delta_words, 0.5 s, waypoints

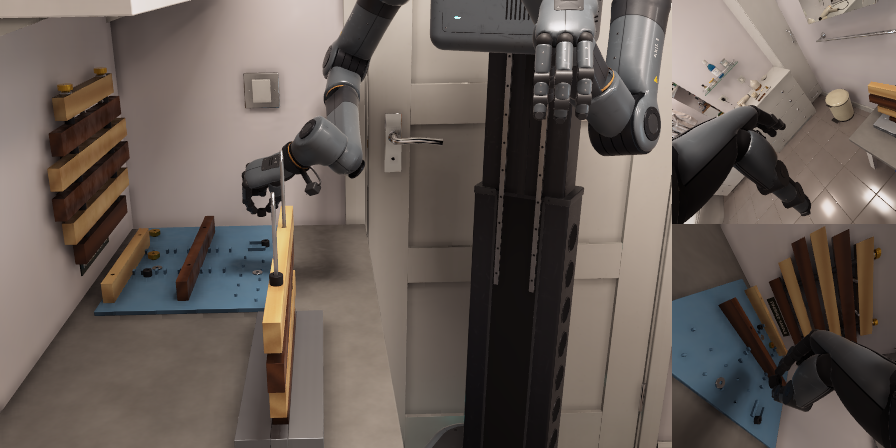R -162 462 1440, -12 84 53, -99 -14 -1, 6, tips 16 30 124, 25 60 125, 6 44 67, -13 41 59. L 263 163 918, 0 100 0, 23 0 97, 96, tips 17 13 122, 29 -106 123, 6 -107 125, -18 -107 121. Camera 627, -1 33 94, 100 2 0

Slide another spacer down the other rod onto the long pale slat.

R right 31 up 68 near 83 ccw 22 close 6t502505499i499495498m500500500r500500501 L right 0
